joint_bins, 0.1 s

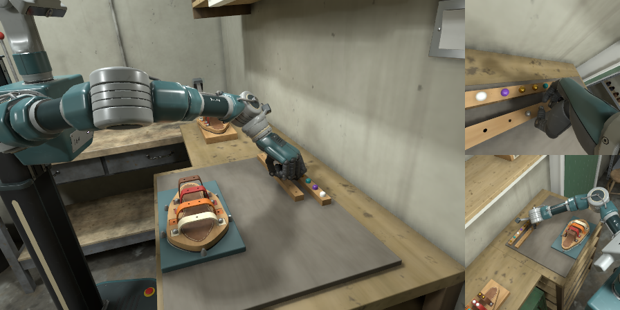R joints 103 25 -117 79 66 -69 93, 688 -121 27, 1 -1 -100, 86 -51 1, 6, tips 17 32 106, 18 62 108, 6 44 74, -10 40 66, -21 39 60. Torso joints 615. Base. Camera 560 -780 415, -1 91 -41, 100 -2 -8

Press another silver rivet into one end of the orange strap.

128 128 128 128 128 128 128 15 128 128 128 128 128 128 128 128 128 128 128 128 128 128 128 128 128 128 128
